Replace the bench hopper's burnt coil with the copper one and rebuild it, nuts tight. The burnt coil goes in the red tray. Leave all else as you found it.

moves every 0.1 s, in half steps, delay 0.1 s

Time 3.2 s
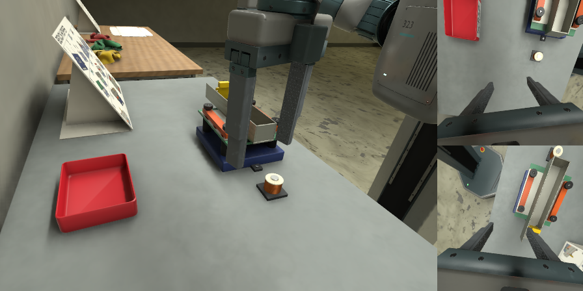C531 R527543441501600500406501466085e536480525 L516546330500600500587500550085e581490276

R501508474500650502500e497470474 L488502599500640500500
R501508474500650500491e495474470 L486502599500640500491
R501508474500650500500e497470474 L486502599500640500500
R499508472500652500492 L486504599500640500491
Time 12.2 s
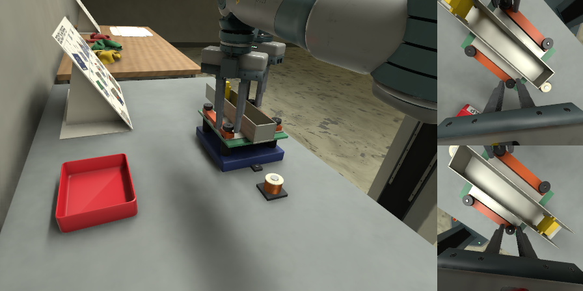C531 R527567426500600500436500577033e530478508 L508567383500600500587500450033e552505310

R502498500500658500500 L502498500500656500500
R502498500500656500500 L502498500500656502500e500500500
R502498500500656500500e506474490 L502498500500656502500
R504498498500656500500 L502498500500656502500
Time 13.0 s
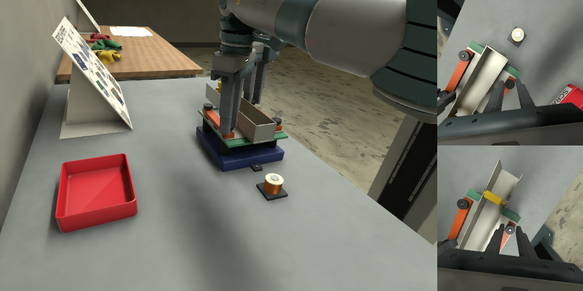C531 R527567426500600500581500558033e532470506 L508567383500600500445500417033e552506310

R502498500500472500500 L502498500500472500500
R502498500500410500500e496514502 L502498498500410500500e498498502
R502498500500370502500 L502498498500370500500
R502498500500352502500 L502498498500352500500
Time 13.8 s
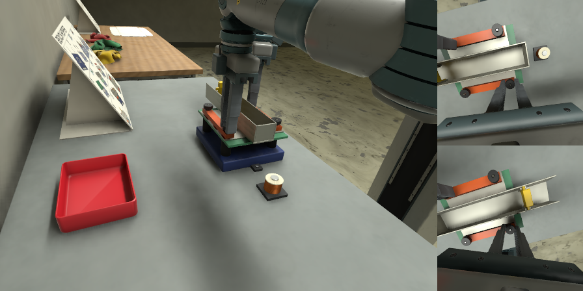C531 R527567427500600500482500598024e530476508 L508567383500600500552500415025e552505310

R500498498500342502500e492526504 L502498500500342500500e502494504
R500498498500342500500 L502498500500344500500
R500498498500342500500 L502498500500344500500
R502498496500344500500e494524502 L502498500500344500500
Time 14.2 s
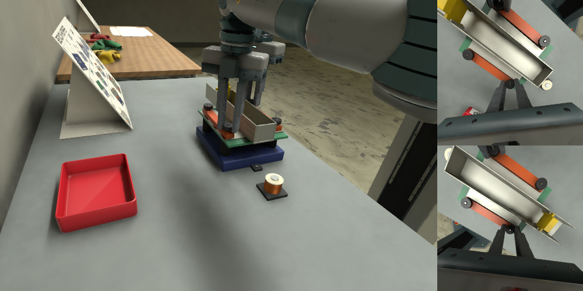C531 R527567427500600500414500550024e529480509 L508567383500600500599500484025e552504310

R502498496498344500500 L502498500500344500500e498496504
R502498496498344500500 L502498498500344502500
R502498496498344500500 L502498500500342502500
R502498496498342500500e496522502 L502498498500342502500e498496500
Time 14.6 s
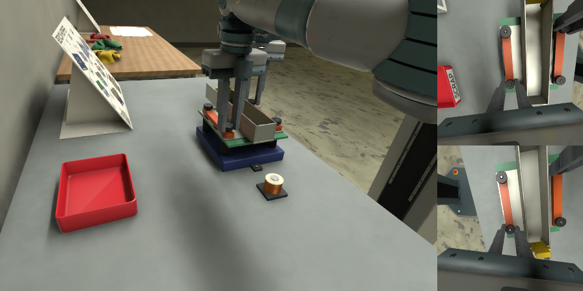C531 R527567427500600500405500468024e529484510 L508567383500600500577500563025e552504310

R504498496498342500500 L502498498500342502500
R504498496498342500500 L502498498500344502500
R504498496498344500500e496520502 L502498498500344502500e500494502
R504498498498344500500 L502498498500344502500
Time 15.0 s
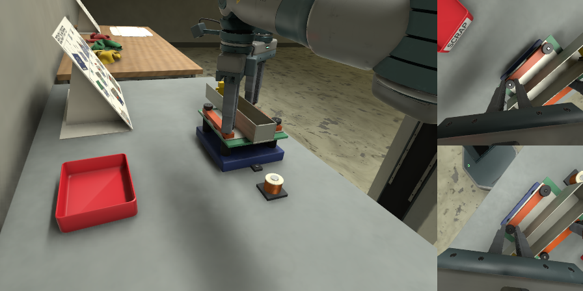C531 R526567427500600500462500408024e528487510 L508567383500600500503500600025e552503310

R504498498498344500500 L502498498500344500500
R504498498500342500500e496520502 L502498498500344500500
R504498498500342500500 L502498498500342500500
R504498498498342500500 L502498498500342500500e498492504
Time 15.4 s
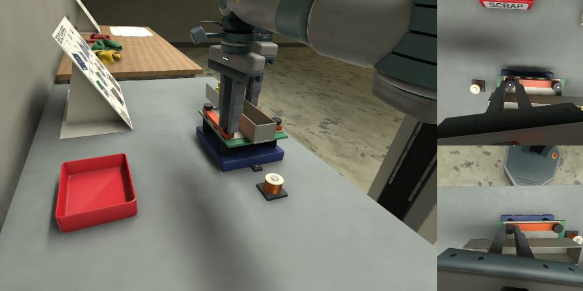C531 R526567426500600500544500410024e528489510 L508567383500600500427500568025e552502310

R504498500500348500500 L502498498500348500500
R504498500500386500500 L502498498500386500500
L502498498500432500500
R504498500500472500500
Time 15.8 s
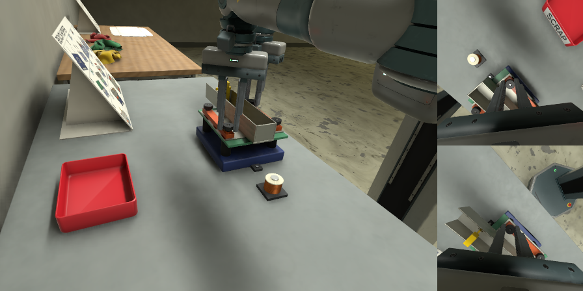C531 R527567426500600500591500458024e527492510 L508567383500600500400500507025e552501310

hold
hold
hold
R504498500498548500510e502494502 L502498498500548500510
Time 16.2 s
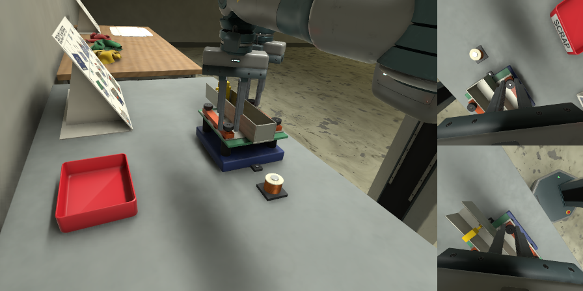C531 R527567426499600500592501462024e527492510 L508567383500600500400500502025e552501310

R504498500498596498508 L502498498500596500508
R502498500498636498500e502486500 L502498498500636500500e500506504
R502498500500650498500 L502498500500650500500
R502498500500654500500 L502498502500654500500
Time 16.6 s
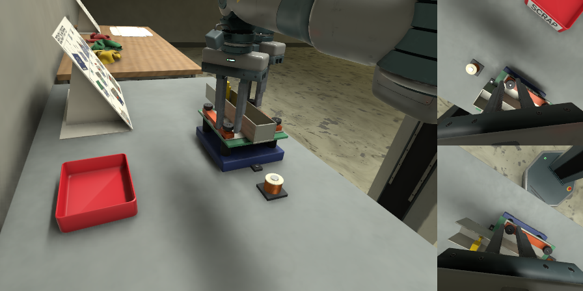C531 R527567426500600500556500417032e528490511 L508567383500600500418500557033e553502310

R502498500500656500500e502484496 L502498502500656500500
R502498500500656500500 L502498500500656500500
R502498500500656500500e504480496 L502498500500656500500e496504500
R502498498500656500500 L502498500500656500500
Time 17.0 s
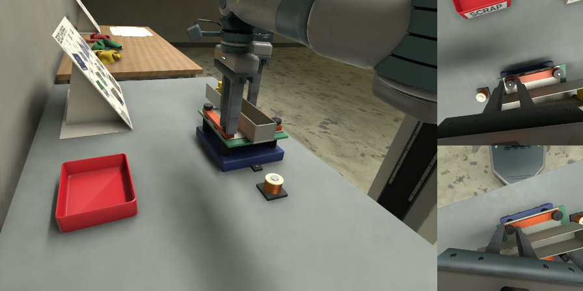C531 R527567426500600500474500403032e528487510 L508567383500600500489500599033e552503310

R502498500500656500500 L502498500500658500500
R502498500498656500500e504482498 L502498500500658502500
R502498500498656500500 L502498500500656502500
R502498500498656500500 L502498500500656502500e500502500
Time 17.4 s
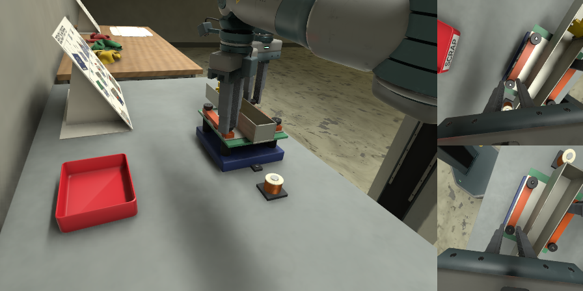C531 R527567426500600500410500455032e529484510 L508567383500600500568500573033e552504310

R502498500500658500500 L502498500498656500500
R502498500500658500500e504478494 L502498500498656500500
R502498500500658500500 L502498500498656500500
R502498500500656500500 L502498500500656500500
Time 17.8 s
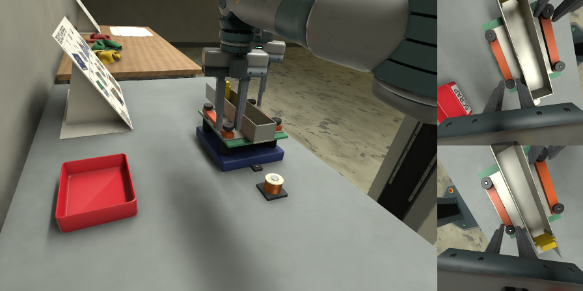C531 R527567426500600500408500539032e529480509 L508567383500600500600500498033e552504310

R502498500500656500500e504480494 L502498500500658500500e498506498
R502498500500656500500 L502500500500658500500
R502498500500656500500e506472492 L502498500500658500500
R504498498500656500500 L502498500500656500500
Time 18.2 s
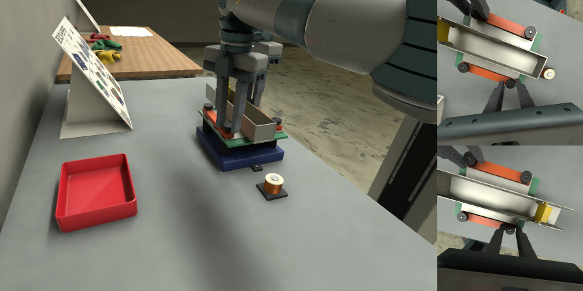C531 R527567426500600500468500595032e530477508 L508567383500600500563500423033e552505310

R502498500500656500500 L502498500500656500500
R502498498500656500500 L502498498500656500500e500502500
R502498500500656500500 L502498498500656500500
R502498500500654500500e507470488 L502498500500654500500
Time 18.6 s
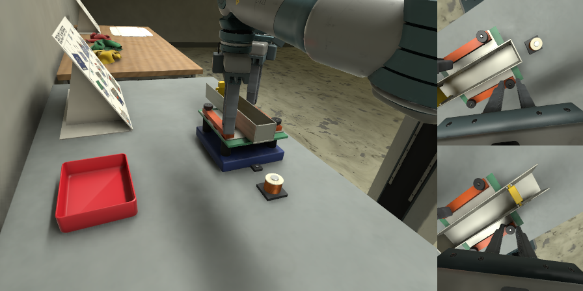C531 R527567426500600500550500586032e531473507 L508567383500600500484500401033e552505311

R502498500500618500500 L504498500500618500500
R502498500500570500481 L502498500500570500481
R502498500500494500500 L502498500500494502500
R502498500500426500500 L502498500500426502500
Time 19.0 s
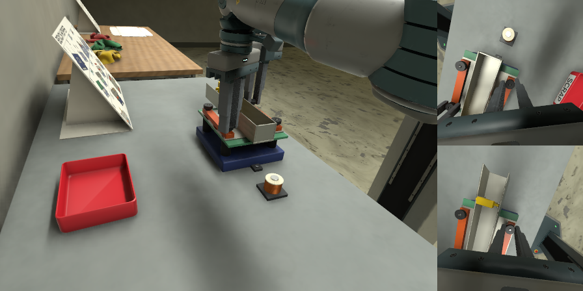C531 R527567426500600500584500553025e532469506 L508567383500600500440500420025e552506311

R502498500500378500500e492522504 L500498500500378502500e500496500
R502498500500354500500 L502498500500354500500
R500498500500346500500 L500498500500346500500
R500498500500344500500 L500498498500344502500
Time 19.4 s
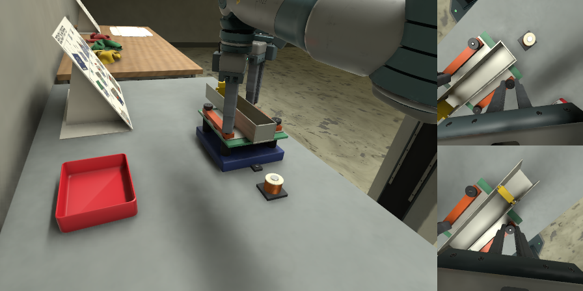C531 R527567426500600500529500596025e531473507 L508567383500600500506500400025e552505310

R500498498500344502500 L500498498500344502500e500498500
R500498498500344502500 L502498498500344502500
R500498498500344500500 L502498498500342502500e502492498
R500498498500344500500e494528506 L502498498500342502500
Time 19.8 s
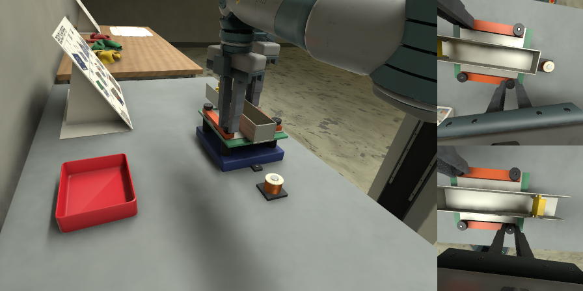C531 R527567427500600500448500585025e530478508 L508567383500600500579500439025e552505310

R500498498498344500500 L502498498500342502500
R502498498498344500500e496520504 L502498498500344502500
R502498496498344500500 L502498498500344502500
R502498496498342500500 L502498498500344502500
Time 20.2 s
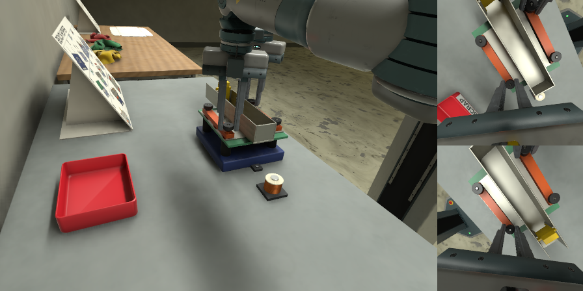C531 R527567427500600500401500517025e529481509 L508567383500600500598500520025e552504310

R502498496498342500500 L502498498500344502500e500498500
R502498496498342500500 L502498498500344502500
R504498496498344500500e496522502 L502498498500342502500
R504498496498344500500 L502498498500342500500
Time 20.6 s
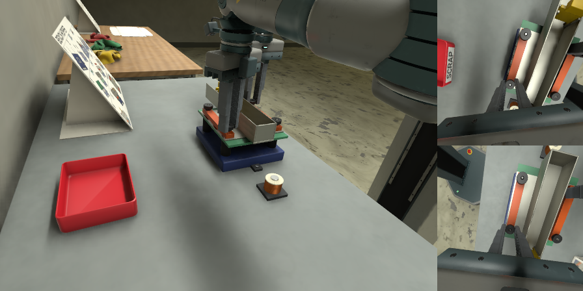C531 R527567427500600500423500437025e528485510 L508567383500600500550500587025e552503310

R504498496500344500500 L502498498500342500500e498494504
R504498498500344500500 L502498498500344500500
R504498498500342500500e496520502 L502498498500344500500
R504498498500342500500 L502498498500344500500
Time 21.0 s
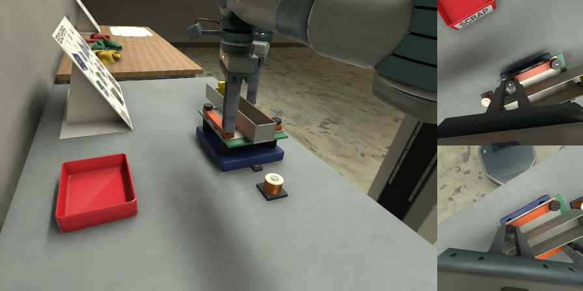C531 R526567427500600500497500400025e528488510 L508567383500600500467500594025e552503310

R504498498500342500500 L502498498500344500500e498494504
R504498498500344500500 L502498498500342500500
R504498500500344500500e498516504 L502498498500344500500
R504498500500374500500 L502498498500372500500
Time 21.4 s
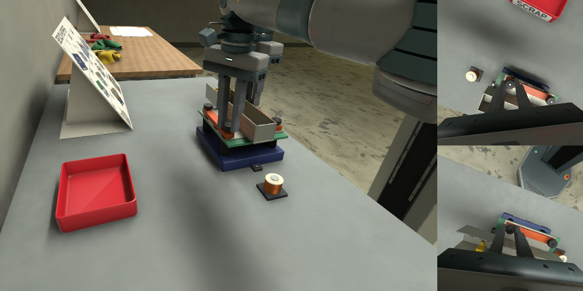C531 R527567426500600500573500432025e527491510 L508567383500600500407500537025e552502310

R504498500500420500510 L502498500500420500510
R504498500500490500508 L502498500500490500508e498496504
R502498500500562500500 L502498500500562500500
R502498500500614500500 L502498500500614500500
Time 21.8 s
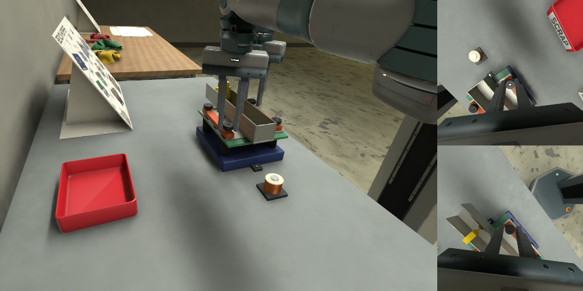C531 R527567426500600500586500450033e527491511 L508567383500600500401500516025e553501310

R502498500500642500500e502486500 L502498500500642500500
R502498500500652500500 L502498500500652500500
R502498498500656500500 L502498500500656500500e500506500
R502498498500656500500 L502498500500656500500
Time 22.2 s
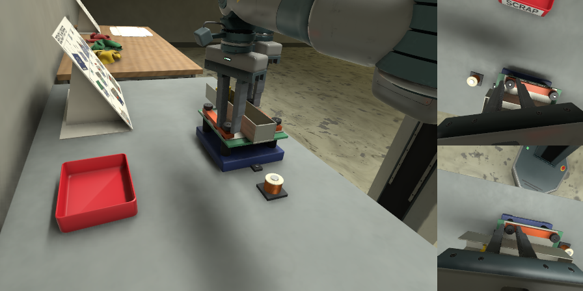C531 R527567426500600500525500403033e528489510 L508567383500600500442500581033e552502310

R502498500500656500500e502484498 L502498498498656500500
R502498500498656500500 L502498500498656500500
R502498500498656500500e504480498 L502498500498656500500
R502500500500656500500 L502498500500658500500
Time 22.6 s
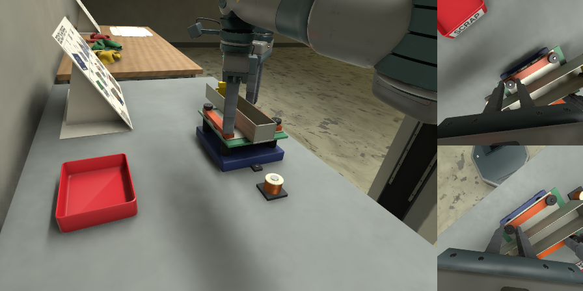C531 R527567426500600500444500417033e528486510 L508567383500600500523500597033e552503310

R502498500500656500500 L502498500500656500500e500506500
R502498500500658500500 L502498500500656500500
R502498500500658500500e504478496 L502498500500656500500
R502498500500656500500 L502498500500658500500
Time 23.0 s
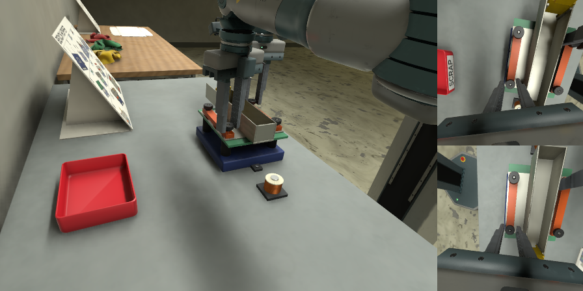C531 R527567426500600500401500488033e529483509 L508567383500600500588500547033e552504310

R502498500500656500500 L502498500500658500500
R502498500500656500500 L502498500500656500500e500504500
R502498500500656500500 L502498500500656500500
R502498500500656500500e504476494 L502498500500656502500
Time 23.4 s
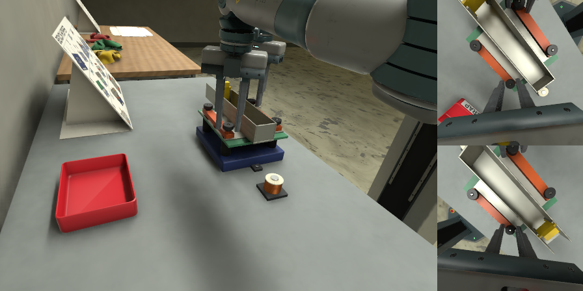C531 R527567426500600500426500567033e530479509 L508567383500600500593500464033e552504310

R502496500500656500500 L502498500500656502500
R504498500500658500500 L504498500500656500500
R504498498500658500500e506474490 L502498500500656500500e498504502
R502498500500656500500 L502498500500658500500
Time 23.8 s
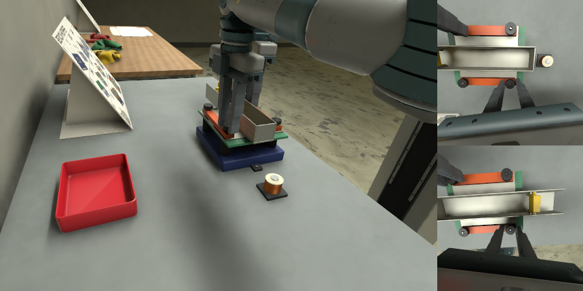C531 R527567426500600500502500600033e530475508 L508567383500600500534500406033e552505310

R502498500500656500500 L502498500500658500500
R502498500500656500500e507472488 L502498500500656500500
R502498500500636500500 L502498500500634500500
R502498500500590500500 L502498500500590502500
